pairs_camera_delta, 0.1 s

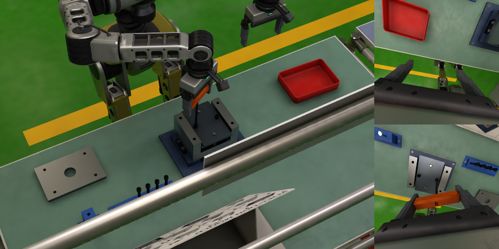R 28 -66 1582, -2 60 80, -55 66 -51, 89. L 224 -269 1766, -2 61 80, -89 36 -29, 110. Base. Camera 2374, 2 -60 -80

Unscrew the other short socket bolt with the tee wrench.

R: position x=+0 y=+0 z=+0 rotation rx=+0.5 ry=-17.5 rz=-23.1 grip=-10 | L: position x=+0 y=+0 z=+0
